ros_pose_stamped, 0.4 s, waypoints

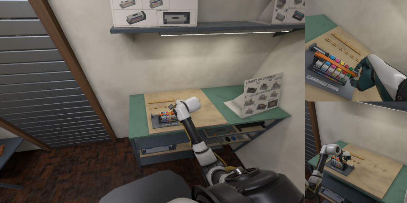R 476 -351 102, 5 -4 -100, 97 -23 6, 14, tips 15 26 124, 15 68 126, 7 42 71, -10 40 65, -21 39 59. Base. Camera 75 -30 665, 69 -22 -69, -31 -95 0
pose: {position: {x: 0.4762, y: -0.3507, z: 0.1022}, orientation: {x: 0.783, y: 0.621, z: 0.006, w: 0.031}}
gripper: {position: 0.0142}
thumb: {thumb_x: 0.0152, thumb_y: 0.0260, thumb_z: 0.1243}
index: {index_x: 0.0152, index_y: 0.0681, index_z: 0.1258}
middle: {middle_x: 0.0066, middle_y: 0.0422, middle_z: 0.0714}
ring: {ring_x: -0.0098, ring_y: 0.0403, ring_z: 0.0648}
little: {little_x: -0.0212, little_y: 0.0390, little_z: 0.0589}
base: {forward: 0.0000, left: 0.0000, turn_left: 0.000}

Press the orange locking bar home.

pose: {position: {x: 0.4762, y: -0.3505, z: 0.1061}, orientation: {x: 0.783, y: 0.622, z: 0.004, w: 0.024}}
gripper: {position: 0.0140}
thumb: {thumb_x: 0.0152, thumb_y: 0.0253, thumb_z: 0.1243}
index: {index_x: 0.0151, index_y: 0.0679, index_z: 0.1259}
middle: {middle_x: 0.0066, middle_y: 0.0432, middle_z: 0.0737}
ring: {ring_x: -0.0099, ring_y: 0.0404, ring_z: 0.0652}
little: {little_x: -0.0209, little_y: 0.0395, little_z: 0.0585}
base: {forward: 0.0000, left: 0.0001, turn_left: 0.000}
